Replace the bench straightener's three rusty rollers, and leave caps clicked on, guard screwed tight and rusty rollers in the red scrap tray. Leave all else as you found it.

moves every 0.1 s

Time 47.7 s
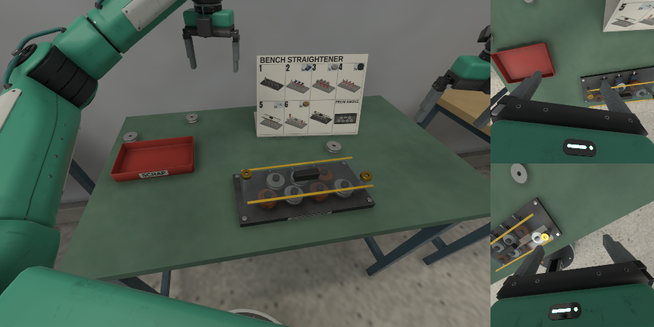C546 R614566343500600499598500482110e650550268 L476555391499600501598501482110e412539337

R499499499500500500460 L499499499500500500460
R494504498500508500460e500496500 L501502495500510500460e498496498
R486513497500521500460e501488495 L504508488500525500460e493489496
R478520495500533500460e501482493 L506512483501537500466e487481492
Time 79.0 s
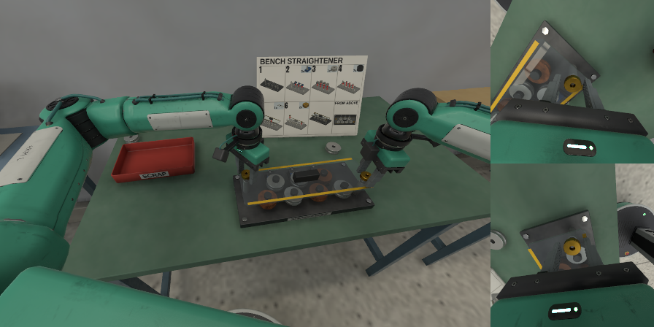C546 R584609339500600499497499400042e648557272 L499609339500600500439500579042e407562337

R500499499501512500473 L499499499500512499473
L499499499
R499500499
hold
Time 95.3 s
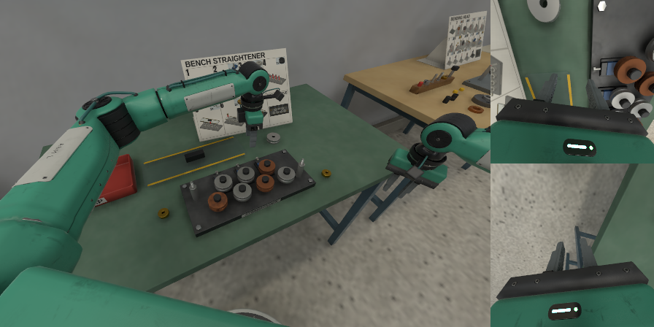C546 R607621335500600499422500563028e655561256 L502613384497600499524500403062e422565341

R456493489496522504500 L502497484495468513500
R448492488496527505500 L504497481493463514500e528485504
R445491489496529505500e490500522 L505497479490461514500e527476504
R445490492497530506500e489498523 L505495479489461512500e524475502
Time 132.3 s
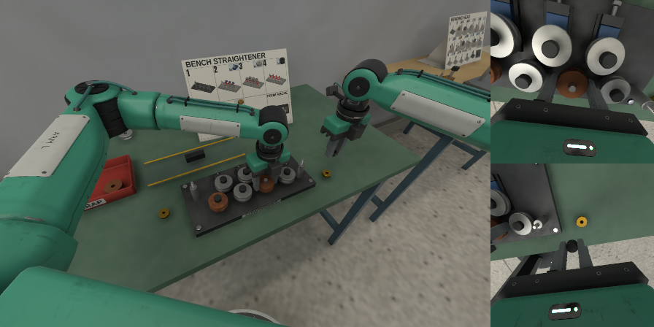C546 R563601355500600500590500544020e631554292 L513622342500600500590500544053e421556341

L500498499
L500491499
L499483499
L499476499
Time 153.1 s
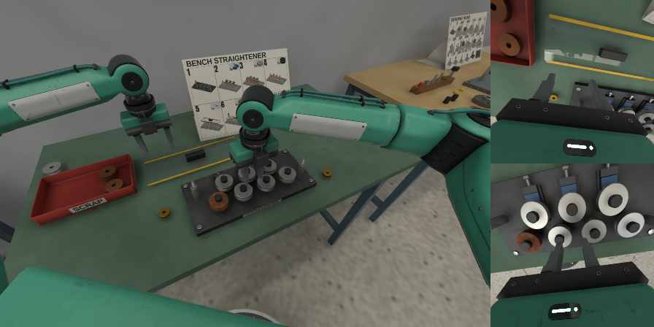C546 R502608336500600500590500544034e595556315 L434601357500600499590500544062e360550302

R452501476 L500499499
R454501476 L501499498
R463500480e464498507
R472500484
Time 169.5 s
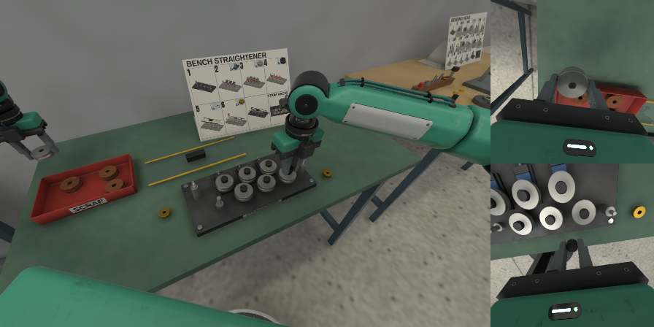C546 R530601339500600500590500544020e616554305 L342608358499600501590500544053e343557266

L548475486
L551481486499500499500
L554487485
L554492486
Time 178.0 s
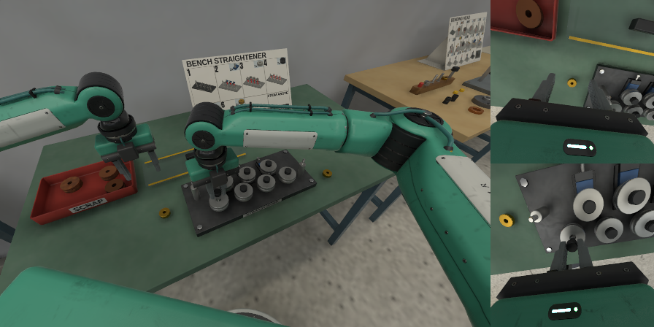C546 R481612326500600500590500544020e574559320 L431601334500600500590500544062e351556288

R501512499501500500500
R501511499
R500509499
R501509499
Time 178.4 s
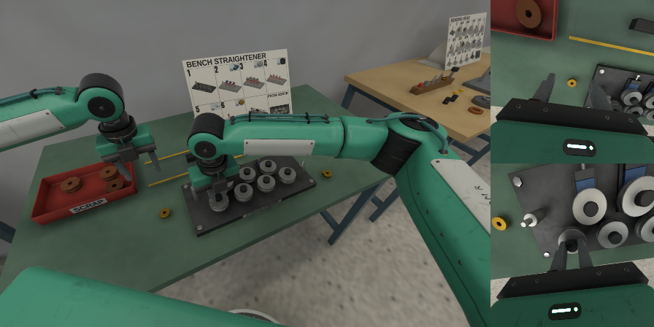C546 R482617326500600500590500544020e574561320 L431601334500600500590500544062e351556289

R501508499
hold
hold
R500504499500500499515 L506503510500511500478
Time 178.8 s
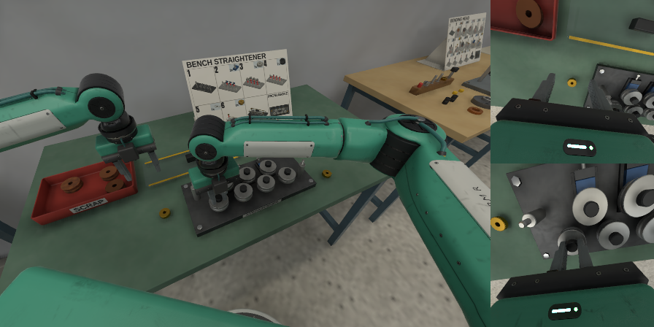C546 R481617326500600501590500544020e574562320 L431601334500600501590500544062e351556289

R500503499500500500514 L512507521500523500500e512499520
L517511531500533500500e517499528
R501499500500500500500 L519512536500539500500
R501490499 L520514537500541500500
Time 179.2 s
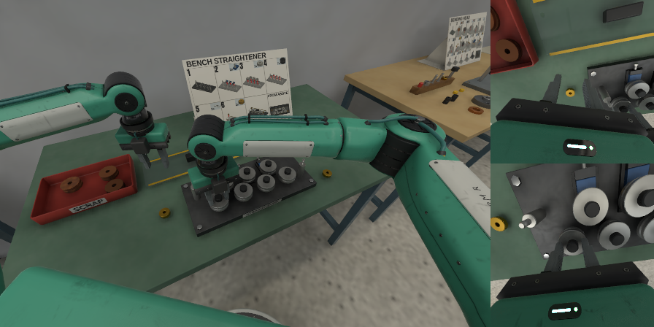C546 R481617326501600500590499544034e573562320 L436606346500600500600500501040e358556299

R501480499 L520514537501541499500
R501474498 L521513537501542499500
R501476498 L521513537501541500500e526503529
R500485499 L520513537501540500500e527502527
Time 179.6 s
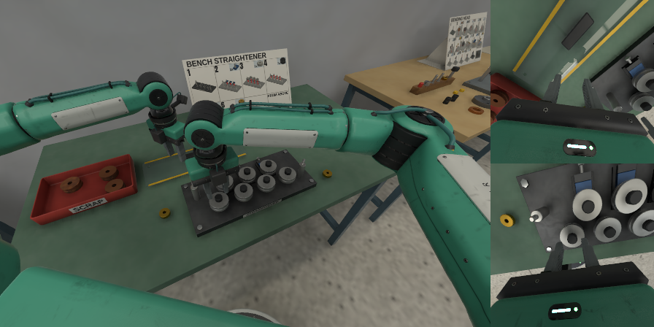C546 R482610326501600500590499544034e574557320 L444611360500600499586499449040e368558312

L518512534501538500500e525504523
L515510528501532500500e522505519
L512507521501523500500e517504514
Re500498500 L507503511501513500500e510502508
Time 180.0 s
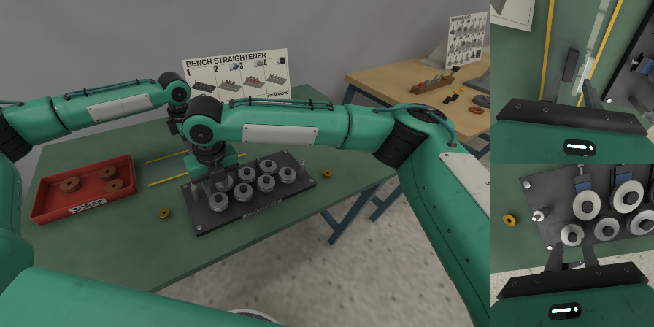C546 R481607326501600500590499544034e573556319 L451617375500600499548499412040e377559320

R501499498
hold
hold
hold
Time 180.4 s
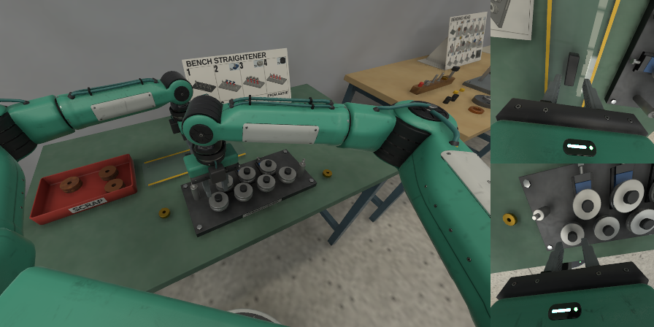C546 R481607326501600500590499544034e573555320 L451617376500600500544500410040e378559321

hold
R501499500
R502499500
hold
hold
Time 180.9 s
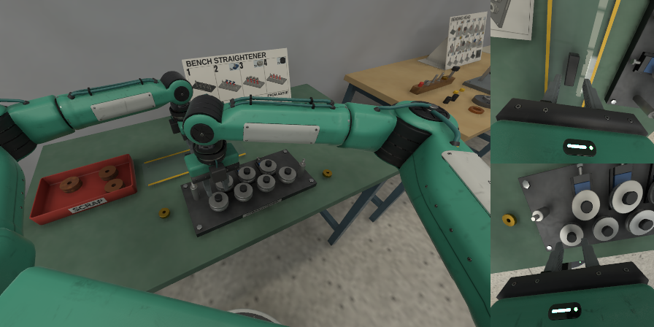C546 R482607326501600500590499544034e574555319 L451617376500600500544500410040e378559321

hold
L502507501
L503516503
L503520502
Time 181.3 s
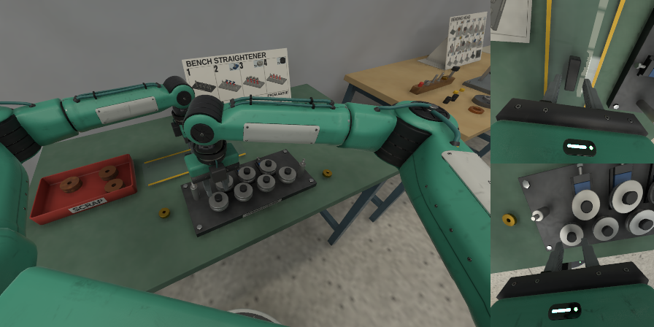C546 R482607326501600500590499544034e574555320 L452622377500600500544500410040e379560321

L502519501
L501517499
L501515499
L501509499
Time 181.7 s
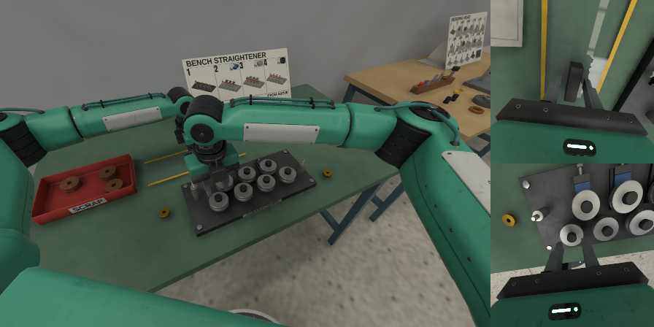C546 R482607326501600500590499544034e574555320 L452629377500600500544500410040e379564322

hold
hold
L501498499500500500468
hold
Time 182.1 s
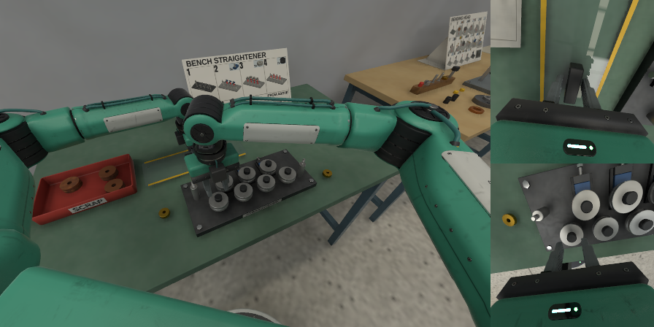C546 R482607326501600500590499544034e574555320 L452629377500600500544500410024e380564322

hold
hold
L500497499
L500485499
L501472499
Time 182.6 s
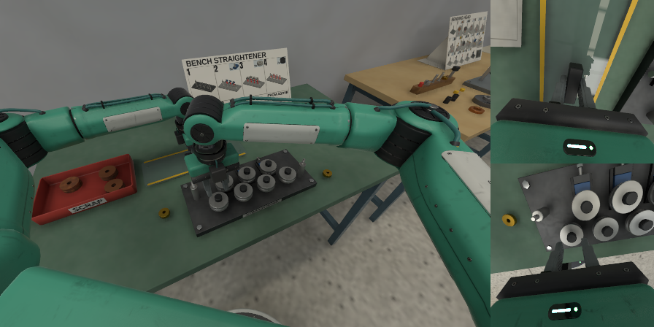C546 R482607326501600500590499544034e574555319 L452628377500600500544500410022e379564321

L502465498e500484501
L501467498e502486502
L501478499
L501491499
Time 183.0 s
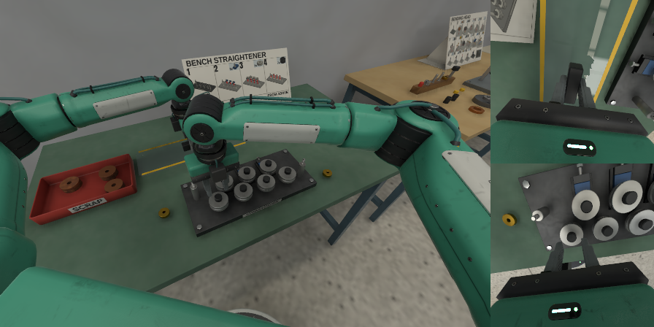C546 R482607326501600500590499544034e574555320 L452616377500600500544500410022e379558322

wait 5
L501497499
hold
hold
L501498498
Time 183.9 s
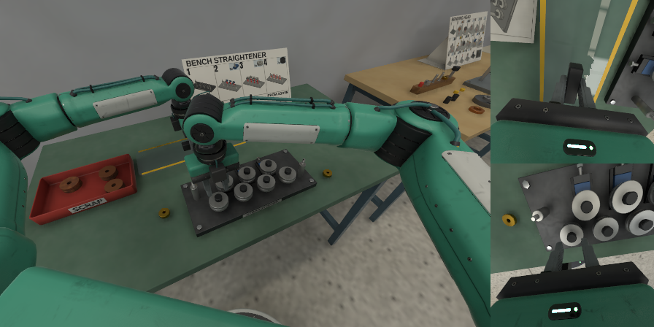C546 R482607326501600500590499544034e574555319 L452615377500600500544500410022e379558321

hold
R505498492 L506492495
R512496479 L514482489
R520493465 L525473482
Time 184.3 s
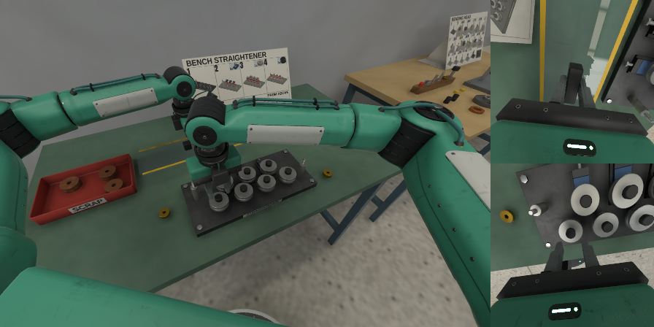C547 R484606322501600500590499544034e576555319 L455613375500600500544500410022e380557322

R525491455 L533470476500501500500
R528490451499500500500 L538471472e518488512
R528490451 L541475470e521487513
R524492457 L543480469
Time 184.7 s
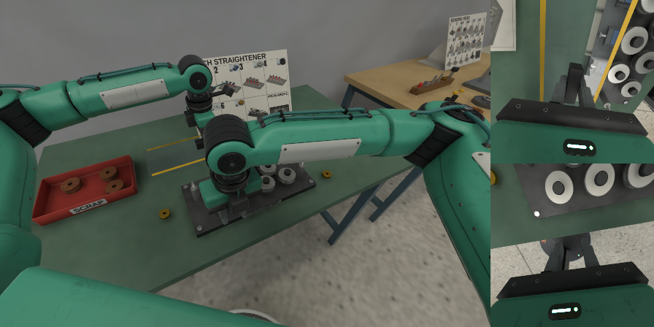C546 R495603304500600501590500544034e585554317 L470603365500600500544500410022e387553327

R519494465 L543485468
R513495477 L544486469
R506498488 L543489469
R502499496 L541494470e532493513
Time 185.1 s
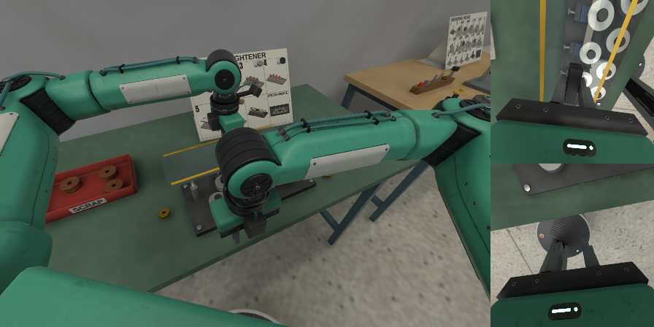C546 R500601294500600500590500543034e589553317 L488597353500600500544500410022e399550333

L539498471
L531504477
L520510484
L511511491500500500500
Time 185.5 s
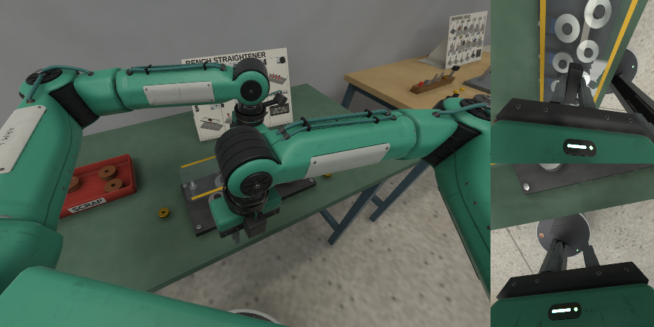C546 R500601294500600500590500544034e588552317 L501599343500600500544500410022e410549337

L504505496
hold
L500498499
hold
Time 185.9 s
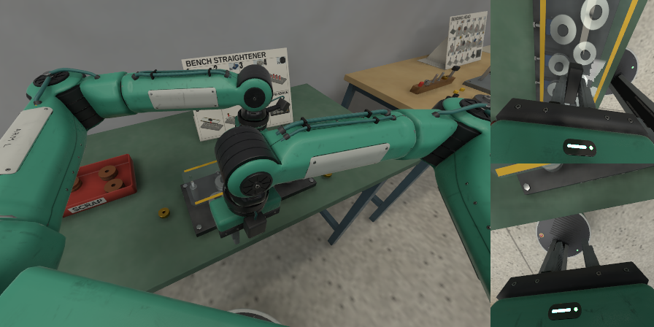C546 R500601294500600500590500544034e589552317 L502601343500600500544500410022e411550338

hold
hold
hold
R500499498
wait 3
L499502500501499500500
L498506502
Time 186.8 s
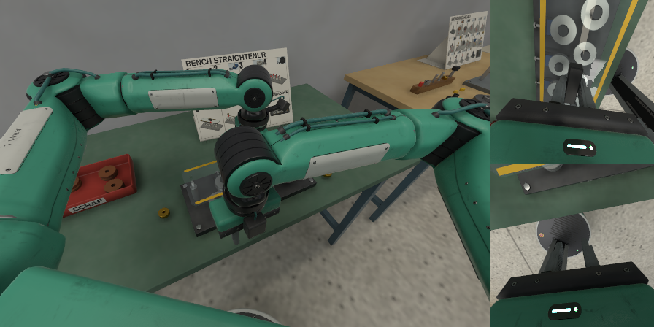C546 R500601293500600500590500544034e588552317 L502601343500600500544500410022e411550338

L498508501
L499507500
L500506499
L501505499
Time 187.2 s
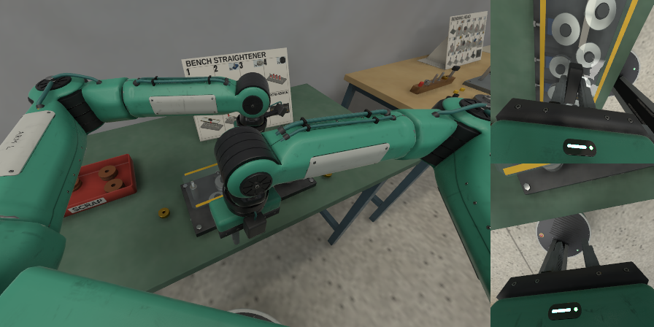C546 R500601293500600500590500544034e588552317 L501605344500600500544500410022e410553338

L501506499
L500506499
hold
L500499498
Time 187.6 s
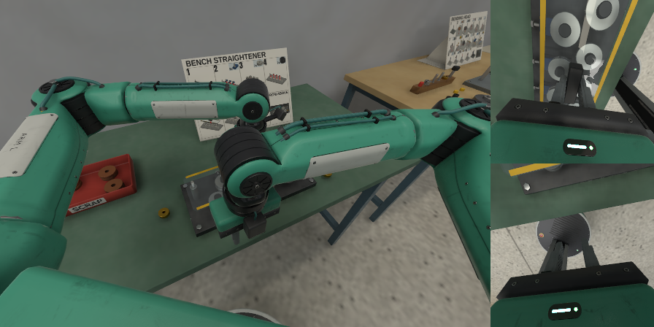C546 R500601293500600500590500544034e588552317 L501608344500600500544500410022e410554338

hold
hold
L500501499
L500504499
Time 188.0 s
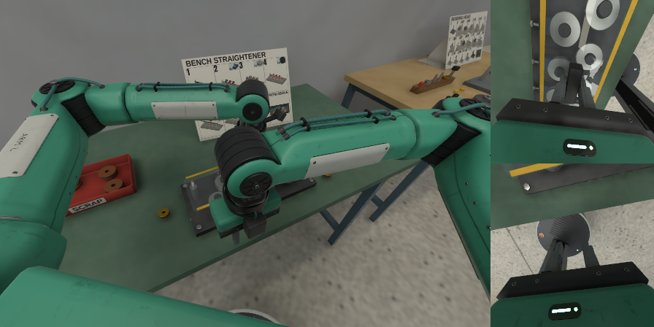C546 R500601293500600500590500544034e588552317 L501609344500600500544500410022e410554338

L500505499
L500504499
hold
L500501499500500500516
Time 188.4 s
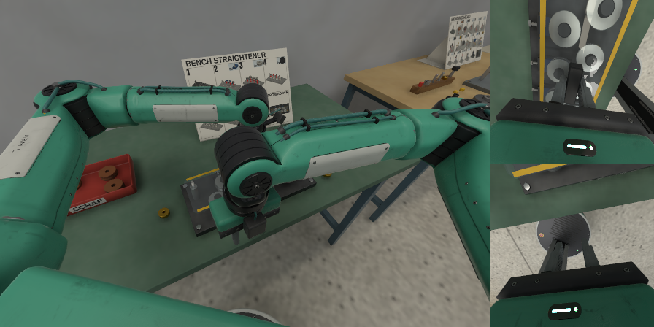C546 R500601293500600500590500544034e588552317 L501610344500600500544500410022e410556338

R500500499
hold
hold
R502498501500499500510 L500498499
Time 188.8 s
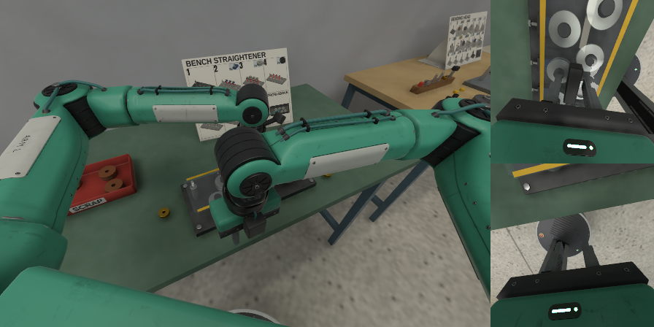C546 R500601294500600500590500544034e588553317 L501610344500600500544500410038e410556338

R510493509500491500500 L500487499
R520488518500482500500 L500474498500499500506
R531487527501474501500 L494468495500494500500e493480497
R537489533501469501500 L484469491500487500500e486482494
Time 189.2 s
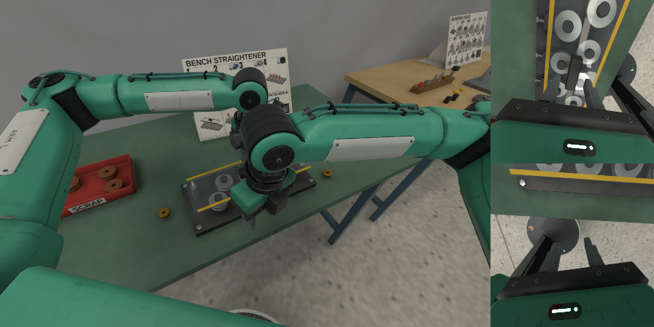C546 R510597303499600500573500568044e598553313 L499600343500600500550500413044e409551337

R539494535500467500500 L469476487500477501500e471488489
R539497536500465499500 L456485483500469501500
R538500536501465500500 L450494481500465500500
R538502537501465500500 L449499480500464500500
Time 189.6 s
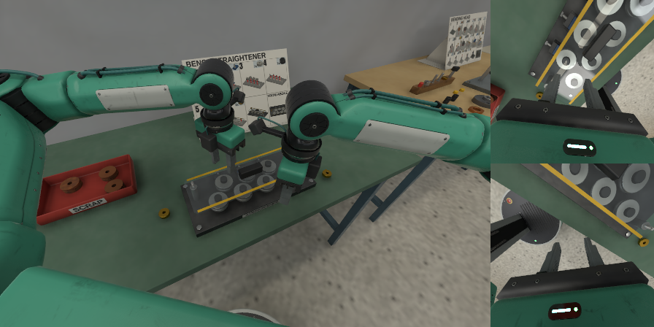C546 R526597319499600499531501595044e615556306 L481596335500600501583500444044e392548330

R539503536501466499500 L450502481500465500500
R539503536501466500500e523503483 L450504481499464500500
R539503536502465500500 L451507481499464501500
R539503536502465500500 L452510481499465501500
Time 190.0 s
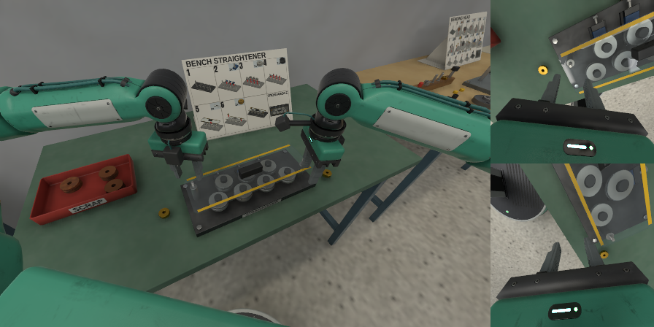C546 R543598335499600500480500598044e625558298 L460598327500600501600500494044e372550316

R539505537501465499500 L454518482500467500500e458508457
R538507536501466499500 L458526484500471500500
R536514534501468500500 L466534487500476501500
R534522532501470500500 L475539490499482501500
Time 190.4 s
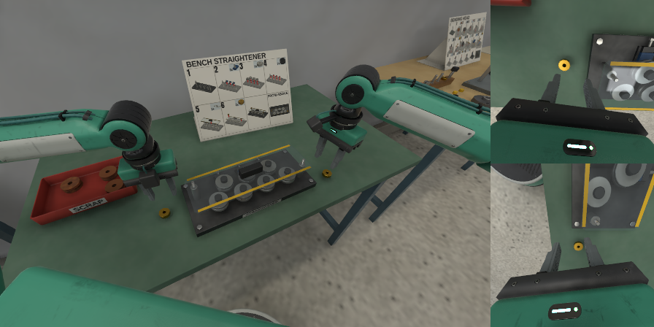C546 R559603351499600499436500577044e631561294 L444611321500600501594500534044e357555298

R528532526501475500500 L483535493500487500500
R521539520501481500500e502513497 L488526495500491500500
R515536514501487500500e500512499 L493513496
R510526509501491499500 L498503497500499500500
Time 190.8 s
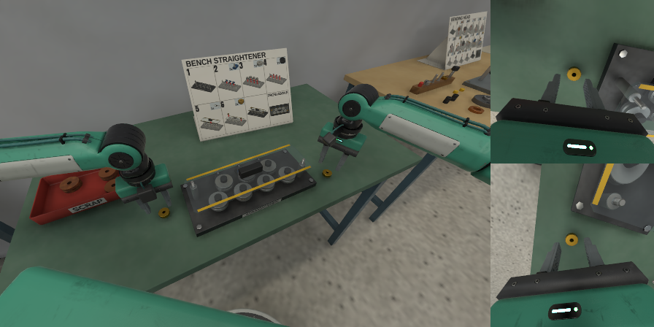C546 R567617359499600499419500558044e632566292 L439619319500600500590500544044e352558291

R506514504501495499500
R502504501501498500500
hold
hold
hold
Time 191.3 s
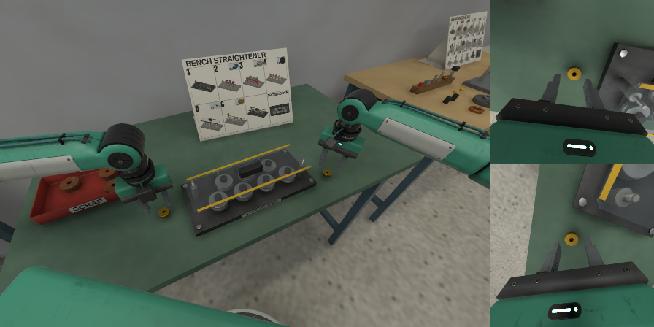C546 R568620360500600500417500556044e632567292 L439619319500600500590500544044e352559290

hold
L500499500
L500500500
hold
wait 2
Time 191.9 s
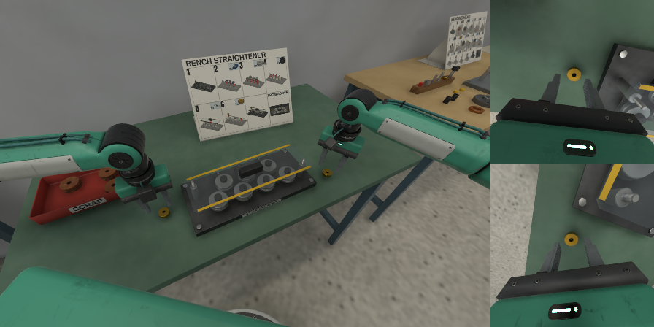C546 R568620360500600500417500556044e632567292 L439620319500600500590500544044e352559290

R502506500 L502506500
R504513501 L504514500
R504517501 L503517500500499501500
R503516500 L502516500e504502507
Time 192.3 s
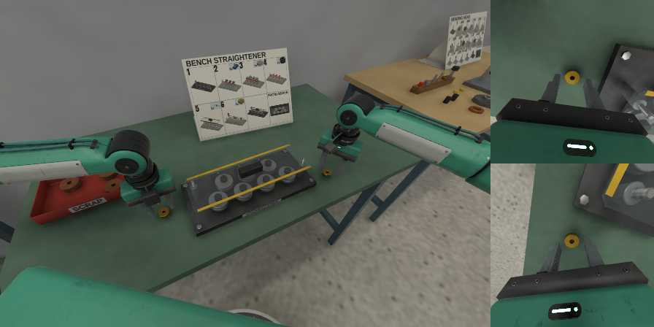C546 R569624360500600500417500556044e632570292 L440624320500600500590500544044e353560292

R501516499 L501515499
R500514499 L500513499
R500508499 L500508498
hold
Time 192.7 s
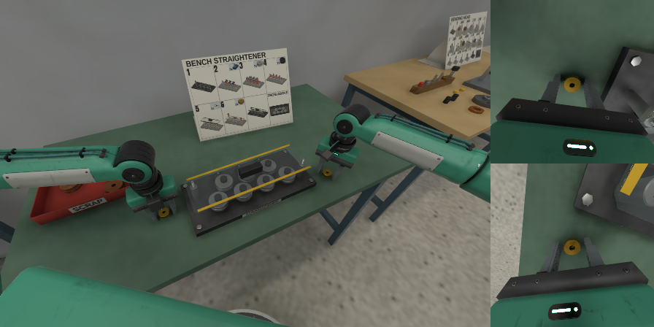C546 R569631360500600500417500556044e632572291 L440630320499600500589501545044e354561293

hold
R500499498500500500471 L500499499500500500471
hold
hold
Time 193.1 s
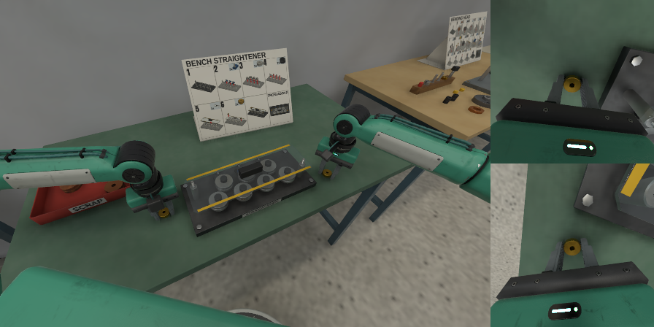C546 R569631360500600500417500556029e632572291 L440630320500600500589501545029e354561293

hold
R501497500 L501497499
R501485500 L501485499
R500473499 L501472499
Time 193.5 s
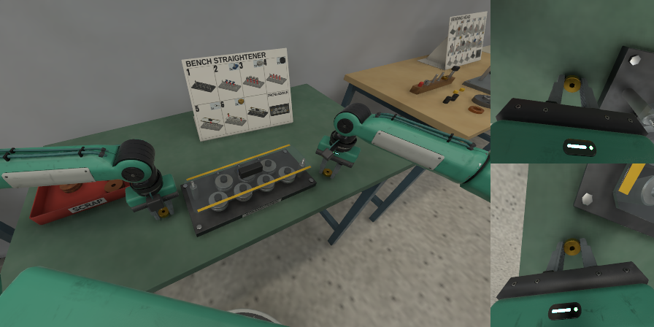C546 R570630360500600500417500556029e632571291 L440629319499600500589501545029e353561293

R500468498 L500467499
R501470498 L500470499
R501481499 L500482499
L501494499500500500500
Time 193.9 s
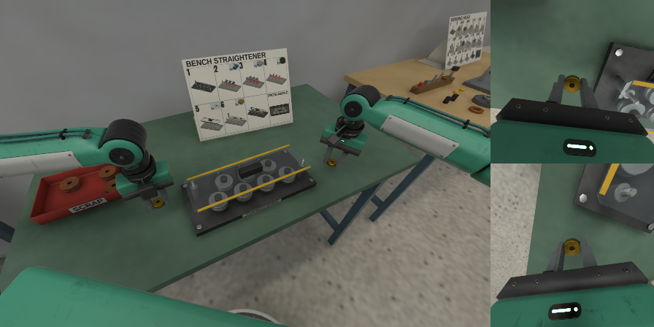C546 R570617360500600500417500556029e632567292 L440617320499600500589501545029e353558292

hold
hold
R491493497500487500500 L505489501500495500500
R482486495501474500500e492490509 L510477504500489500500
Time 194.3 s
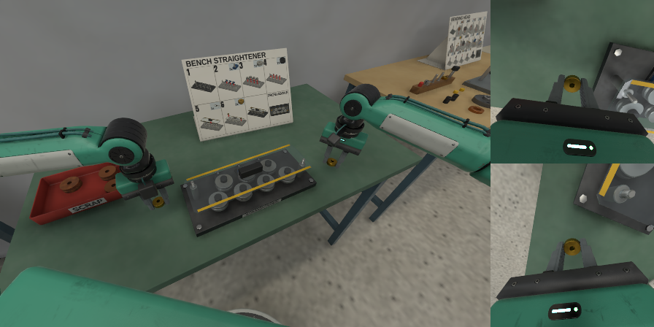C546 R568616360500600499413500550029e631567292 L441615320500600500588500547029e353557293

R475481495501465499500 L516468508500482500500e513487520
R473478495500461499500 L521464511500477500500
R471478494500459500500 L526465514500471500500
R471478494500458500500 L530472516500466500500
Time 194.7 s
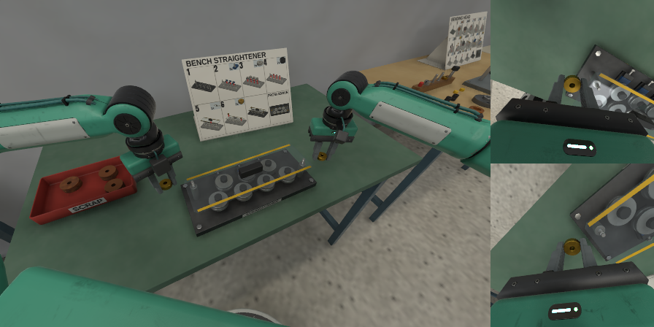C546 R557608358501600500400501496029e626561298 L449602325500600500568500574029e360552303

R471479494500459500500 L531486517501465500500
R473480494500461500500 L529499516501467500500
R480491495500471500500 L519509510500477500500
R487502497500482501500 L510513504501487499500
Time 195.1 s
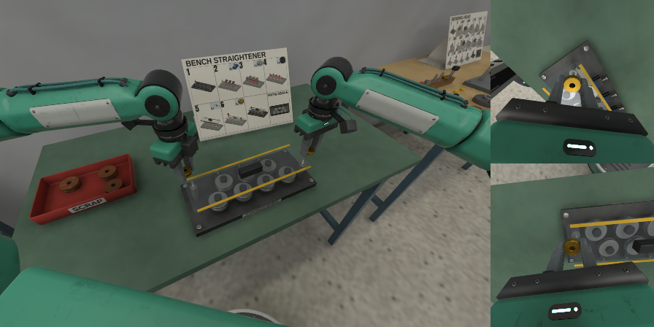C546 R545601356501600500416501445029e620558302 L460600332500600500529500596029e370550314

R495504498500492501500 L504509501501495499500
R499501498
hold
hold
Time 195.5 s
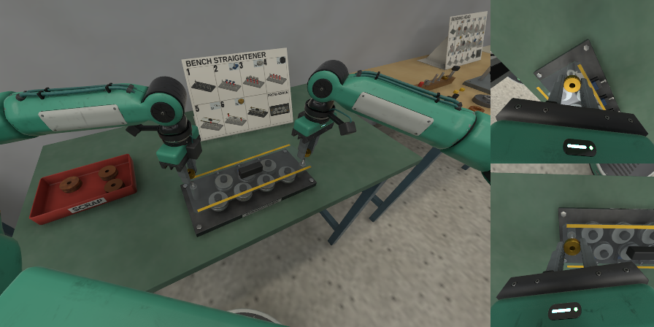C546 R544602356500600500421500439029e619559303 L461602332501600500525500597029e371551314

R501504499501494500500e500499500 L502502497500494501500e503497503
R502508499501489499500 L503506496500488501500
R502509498500491499500 L503507497500490501500
R501507498 L502507498
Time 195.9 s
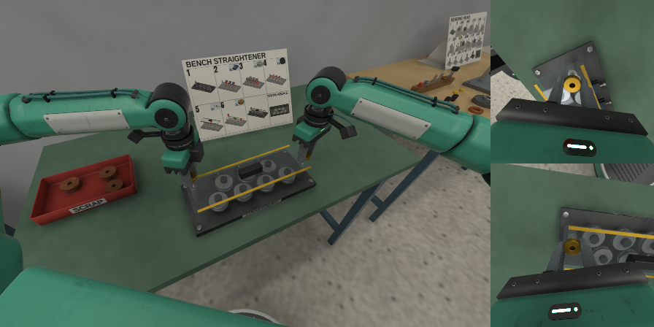C546 R544606356501600500428501431029e619560303 L462605332500600500513500599029e372551316

R500506499 L501507499500499500500
R500506499 L500508498
R501508499 L500507498
R501507499 L501507499
